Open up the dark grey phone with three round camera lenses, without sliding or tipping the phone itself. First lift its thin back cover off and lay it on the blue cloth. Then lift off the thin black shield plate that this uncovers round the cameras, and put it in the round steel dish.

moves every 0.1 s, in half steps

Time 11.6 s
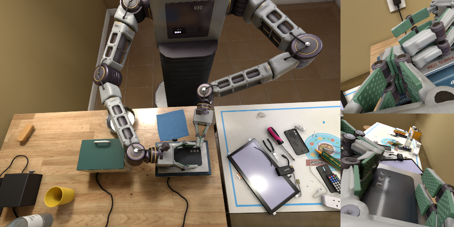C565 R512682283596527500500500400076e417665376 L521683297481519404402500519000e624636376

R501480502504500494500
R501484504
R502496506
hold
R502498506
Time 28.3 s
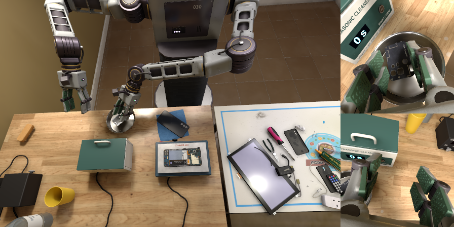C565 R395652330489571430401500516060e364623463 L431687336449571450429499571042e560626367

hold
L503496501
hold
hold
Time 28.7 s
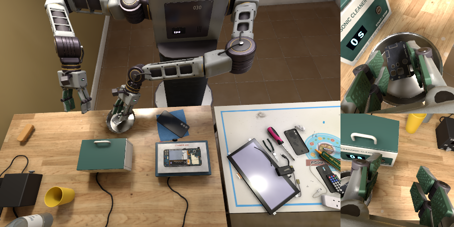C565 R396652330489571430401500516060e364624462 L430687337448571452431498572042e560627367

hold
L503498503
L504496505
hold
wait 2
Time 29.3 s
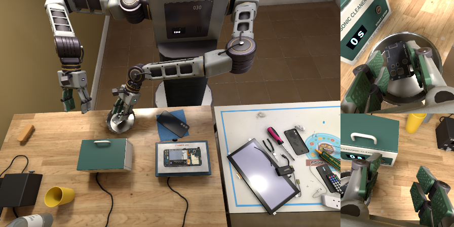C565 R396652330489571430401500516060e364624462 L430687337448571452431498572042e560627367

L503508501
L503518501
L503530501
L503536501
